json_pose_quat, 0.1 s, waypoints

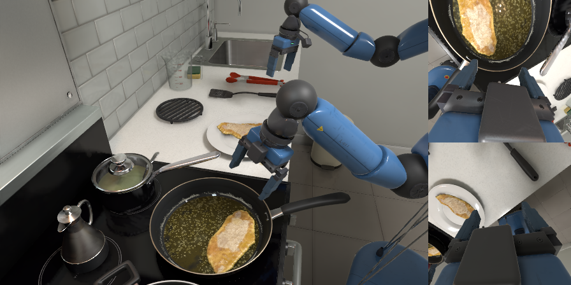R 696 -81 168, 14 3 -99, -25 -96 -6, 94. L 540 452 116, 33 12 -94, 91 -30 28, 94. Camera 319 929 585, 45 -68 -58, -84 -54 -2
{"right": {"position": [0.696, -0.081, 0.168], "rotation": [0.024, -0.989, 0.130, -0.067], "gripper": 0.094}, "left": {"position": [0.540, 0.452, 0.116], "rotation": [0.049, 0.788, 0.589, 0.170], "gripper": 0.094}}

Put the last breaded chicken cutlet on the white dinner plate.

{"right": {"rotation": [0.025, -0.990, 0.127, -0.064]}, "left": {"position": [0.536, 0.482, 0.111], "rotation": [0.047, 0.772, 0.614, 0.156]}}
